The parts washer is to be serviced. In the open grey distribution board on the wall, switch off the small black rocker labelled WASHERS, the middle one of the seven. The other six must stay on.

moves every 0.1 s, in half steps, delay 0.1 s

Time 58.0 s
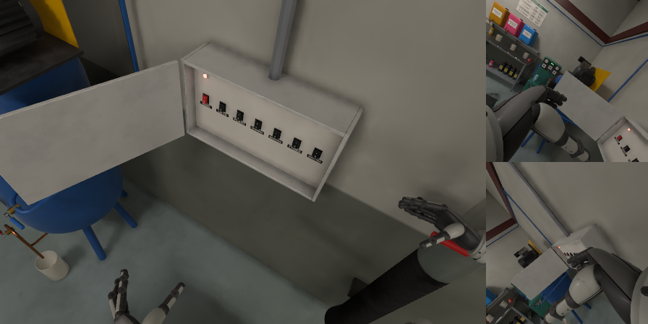C551 R606628321401515498498499600081t513490603i518589604m503590605r489590602l476588586e701668259 L478633288515521597599502484080t513510603i518411604m503411605r489410602l476412586e455684207

hold
Lt506497501i500497499m500499500
Lt531478501i501492497m500492499r500497499
Lt548452489i503480488m500481496r499489496l498496498
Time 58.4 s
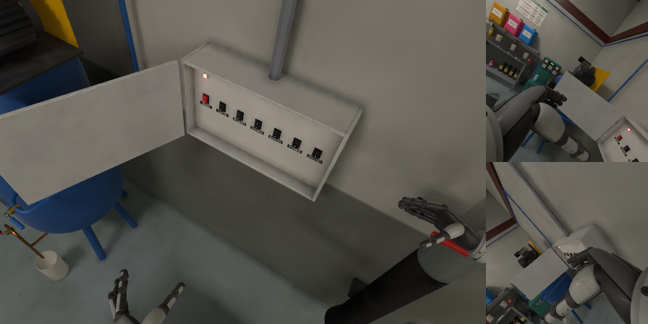C551 R606628321401515498498499600081t513490603i518589604m503590605r489590602l476588586e701668259 L478633288515521597599502484080t514510604i518410604m503410605r489410602l476412586e455684207

Lt542431472i504474481m500470487r497477488l495492494
Lt509426461i504477481m500472483r496475483l492487489
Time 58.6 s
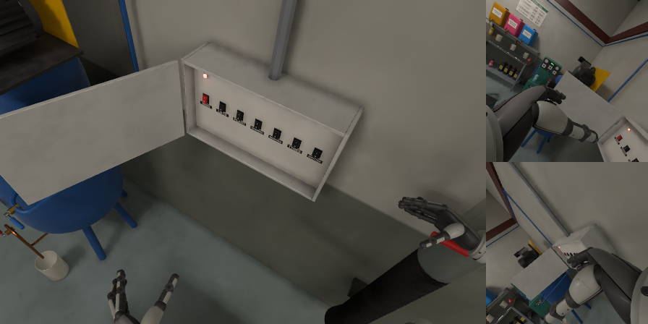C551 R606628321401515498498499600081t513490603i518589604m503590605r489590602l476588586e701668259 L478633288515521597599502484075t544490604i519403601m503401604r489406601l476411585e455684207

Lt488448470i502486487m500486490l492488488
Li501496496m500492493r499493493l495494494
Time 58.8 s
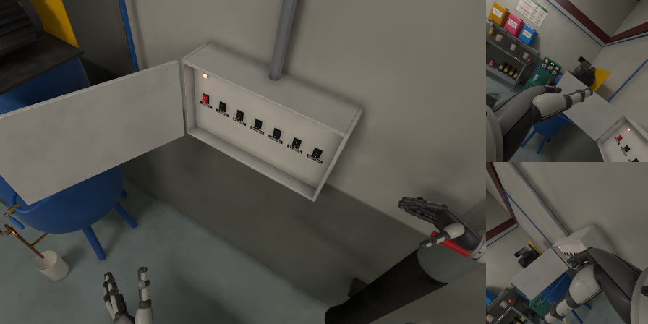C551 R606628321401515498498499600081t513490603i518589604m503590605r489590602l476588586e701668259 L478633288515521597599502484045t568441578i521387589m503380594r487388591l472405581e455684207

Lt489492497i501498498m500497498l498498498
Lt495502505i501506505m500518512r500510509l499501501
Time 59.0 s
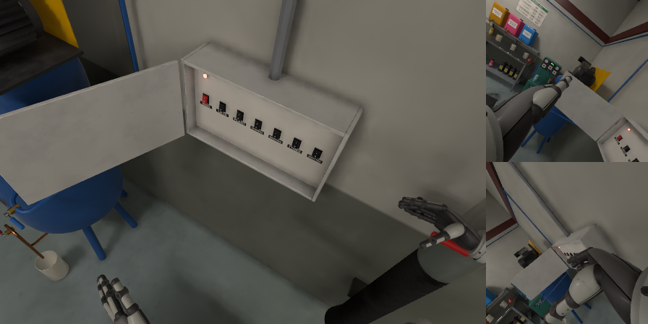C551 R606628321401515498497499600081t513490603i518589604m503590605r489590602l476588586e701668259 L478633288515521597599502484026t554417565i522382585m503375589r486381585l468400575e455684207

Lt492509511i502514511m501568514r503549518l502522512
Lt486514513i502520514m501589481r505582494l510557506
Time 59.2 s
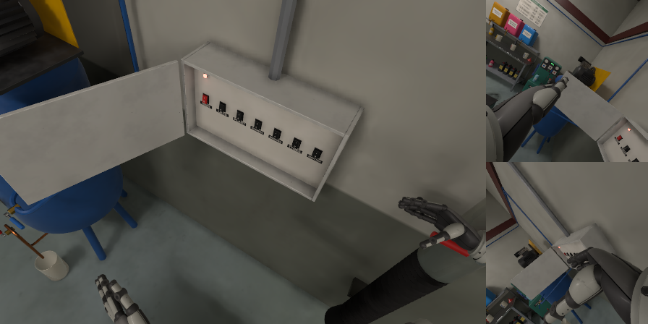C551 R606628321401515498498499600081t513490603i518589604m503590605r489590602l476588586e701668259 L478633288515521597599502484023t549416566i523384586m503377592r486383587l467400575e455684207

Lt481514509m501566451r505572458l514565476
Lt485510505i500509505m500526454r502536449l509542459
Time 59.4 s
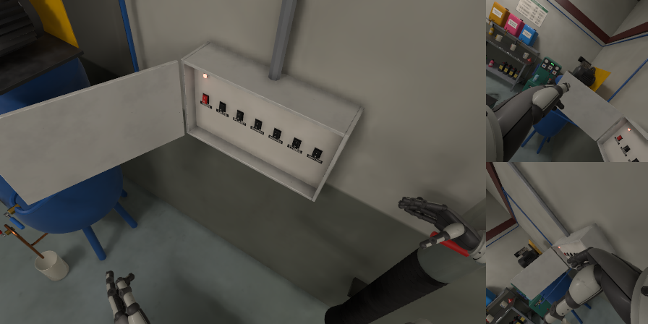C551 R606628321401515498498499600081t513490603i518589604m503590605r489590602l476588586e701668259 L478633288515521597599502484000t542424575i524396596m504441600r489433601l472427588e455684207

Lt492505501i500507503l506512467
Lt498502500m500499494
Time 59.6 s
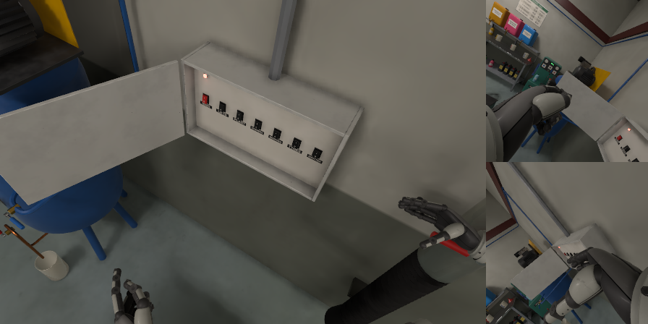C551 R606628321401515498498499600081t513490603i518589604m503590605r489590602l476588586e701668259 L478633288515521597599502484000t530431579i525403600m504467560r491470560l480469560e455684207

Lt500502500i500503501r500499497l501499496
L499514510501502504500
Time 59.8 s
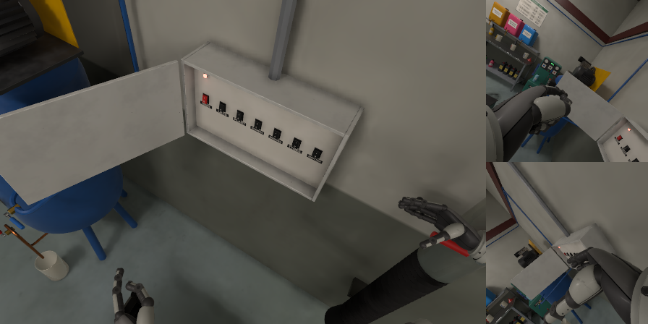C551 R606628321401515498498499600081t513490603i518589604m503590605r489590602l476588586e701668259 L478633288515521597599502484000t528433579i525407602m504467555r491469551l481469548e455684207

L496536524501506509500
L493560542501510515500l500500499
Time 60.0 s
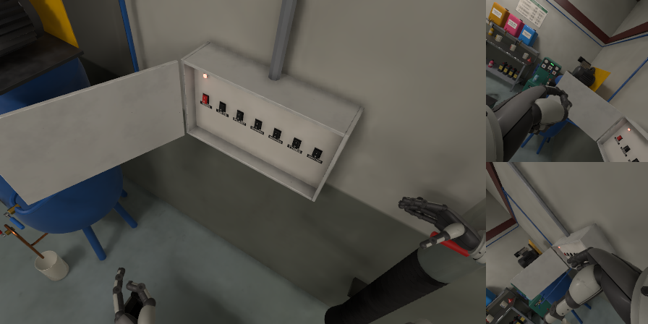C551 R606628321401515498498499600081t513490603i518589604m503590605r489590602l476588586e701668259 L478633289515521597599503484000t528434579i524408602m504466554r491468549l482468547e455685208

L493578557501514522500
L496584564500516523500
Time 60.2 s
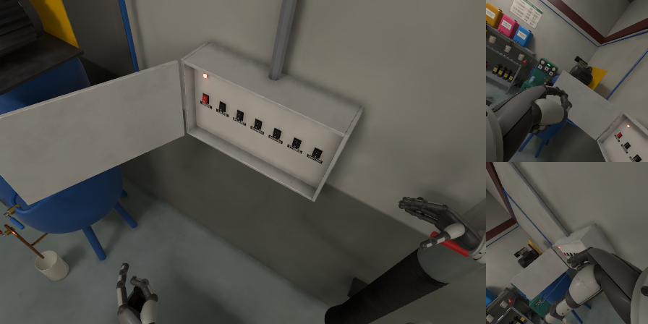C551 R606628321401515498498499600081t513490603i518589604m503590605r489590602l476588586e701668259 L477640293518522596598508480000t528435579i524408602m504466554r491468549l482468546e452692213

L499584570500516523500
L502580573500514523500
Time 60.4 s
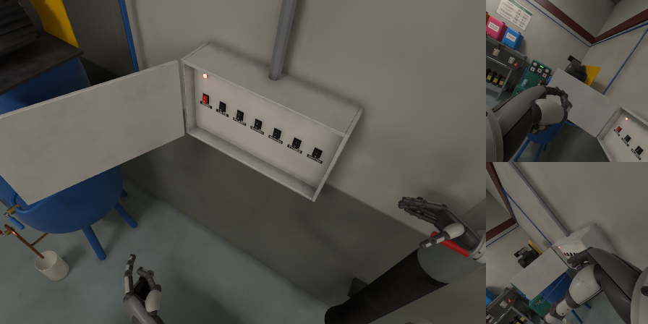C551 R606628321401516498498500600081t513490603i518589604m503590605r489590602l476588586e701668259 L477649300521523595595517474000t528435579i524408602m504466554r491468549l481468546e449704221

L505578576502514524500
L508574579502516524500
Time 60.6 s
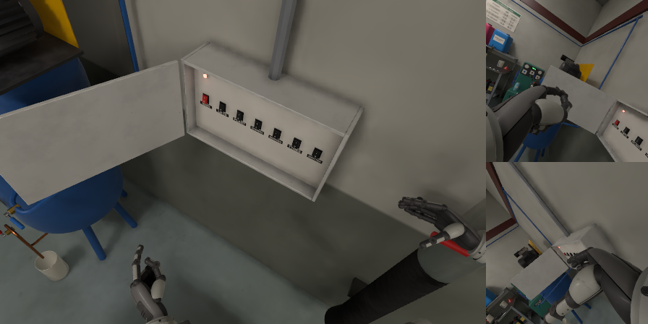C551 R606628321401515498498499600081t513490603i518589604m503590605r489590602l476588586e701668259 L477658308524525594592525469000t528435579i524408602m504466554r491468549l481468546e449715227

L511568582500516523500
L514562586500514523500
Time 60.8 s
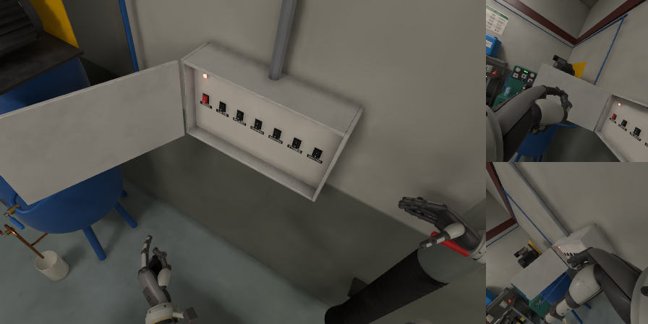C551 R606628321401515498498499600081t513490603i518589604m503590605r489590602l476588586e701668259 L478666316528527592587534464000t528435579i524408602m504466554r491468549l481468546e450724231

L518558587502514524500e503510510
L521554590502516524500e501502522
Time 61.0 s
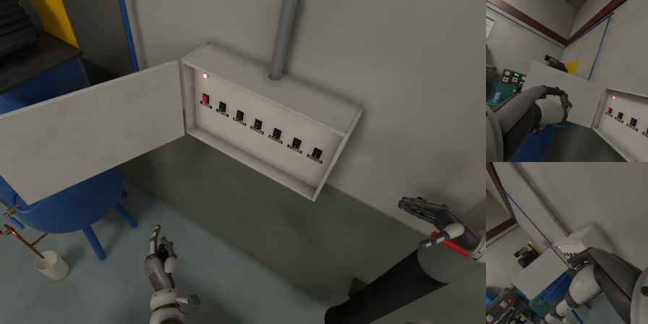C551 R606628321401515498498499600081t513490603i518589604m503590605r489590602l476588586e701668259 L479672325530530591582541460000t528435579i524408602m504466554r491468549l481468546e451727233

L524548593500516523500e504508544
L530540595501516522500e511522570
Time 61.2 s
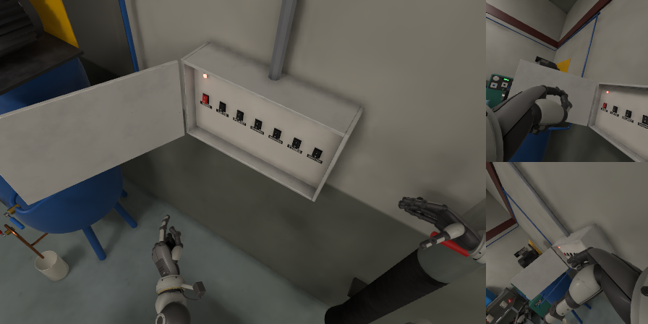C551 R606628321401515498498499600081t513490603i518589604m503590605r489590602l476588586e701668259 L481678335532532589575549455000t528435579i524408602m504466554r491468549l481468546e451727234

L534534597503516522500e519528583
L537530600502516524500
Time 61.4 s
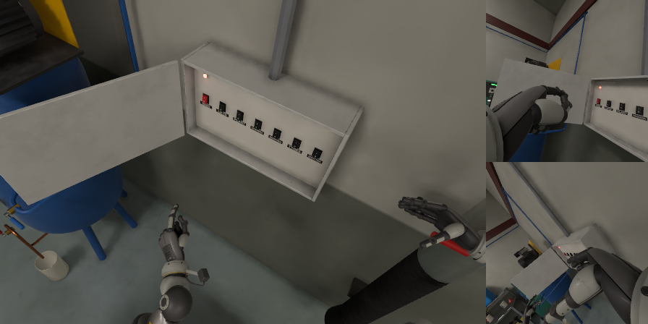C551 R606628321401515498498499600081t513490603i518589604m503590605r489590602l476588586e701668259 L484683345535535587568555451000t528435579i524408602m504466554r491468549l481468546e452729242

L541524599500514523500
L544516598500514523500
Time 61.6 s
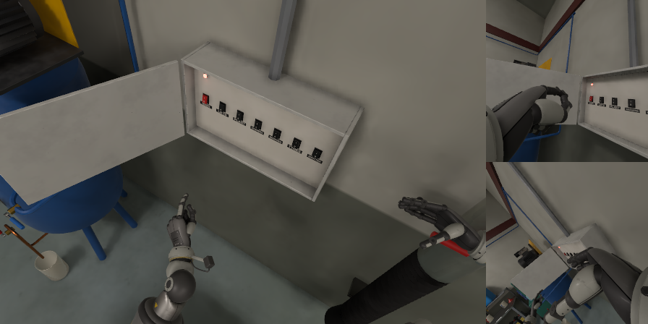C551 R606628321401515498498499600081t513490603i518589604m503590605r489590602l476588586e701668259 L488686356537537585560561448000t528435579i524408602m504466554r491468549l481468546e454732251

L546510597502516524500
L546506597502516524500
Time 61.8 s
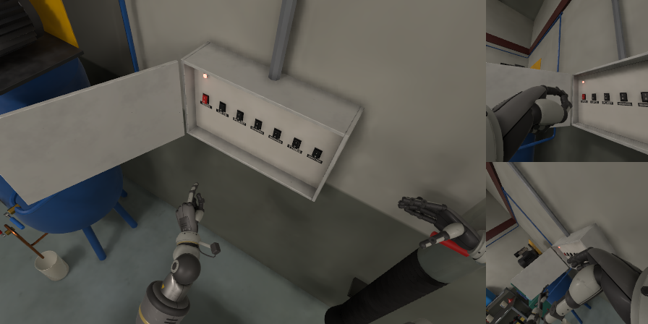C551 R606628321401515498498499600081t513490603i518589604m503590605r489590602l476588586e701668259 L493688366538541583552565445000t528435579i524408602m504466554r491468549l481468546e458734261

L549504596500516523500
L551498595500514523500
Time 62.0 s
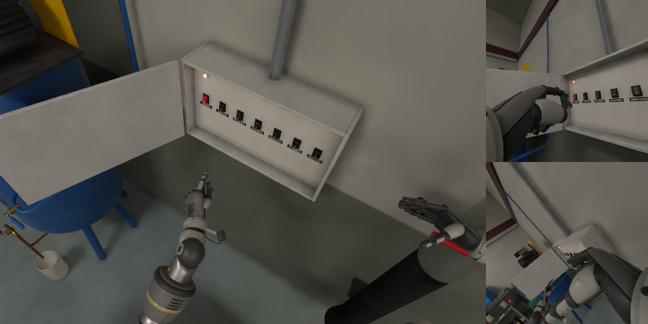C551 R606628321401515498498499600081t513490603i518589604m503590605r489590602l476588586e701668259 L498689377539544581542570442000t528435579i524408602m504466554r491468549l481468546e461733270

L553492595502514524500e539456575
L554490593502516524500
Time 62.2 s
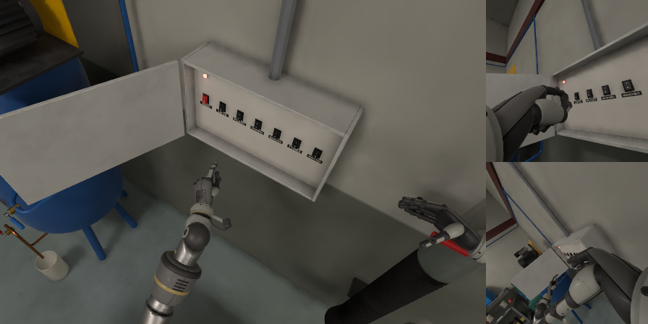C551 R606628321401515498498499600081t513490603i518589604m503590605r489590602l476588586e701668259 L503689387539547579532573440000t528435579i524408602m504466554r491468549l481468546e466729279

L555488592502516524500
L556490588501514522500
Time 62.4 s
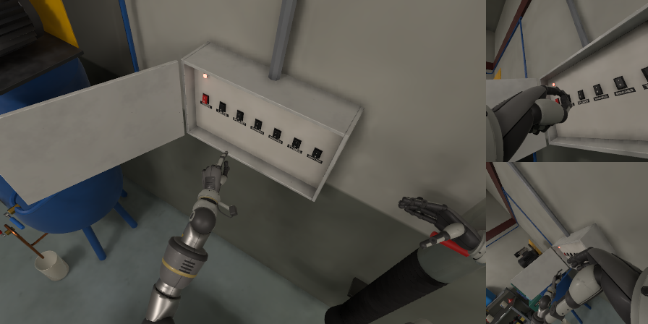C551 R606628321401515498498499600081t513490603i518589604m503590605r489590602l476588586e701668259 L509688397539550577522576439000t528435579i524408602m504466554r491468549l481468546e470723287

L556490581501512522500
L548494568500512517500
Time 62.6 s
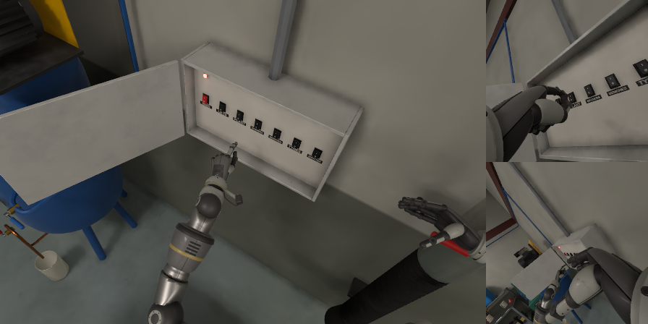C551 R606628321401515498498499600081t513490603i518589604m503590605r489590602l476588586e701668259 L515687407539553575512578438000t528435579i524408602m504466554r491468549l481468546e475717294

L537496551502510513500
L522500533501506509500
